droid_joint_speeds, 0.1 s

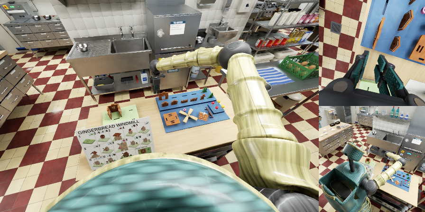R joints 99 19 57 77 107 63 -48, 865 -37 1005, 0 1 -100, -99 -17 0, 26. Torso joints 830. Base. Head -5 50. Camera 127 -7 1674, 64 -5 -77, -8 -100 0

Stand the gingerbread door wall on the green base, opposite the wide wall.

[-0.02, 0.19, -0.02, -0.03, -0.02, 0.00, -0.21, 0.76, 0.000, 0.000, 0.000, 0.00, 0.00, 0.00]
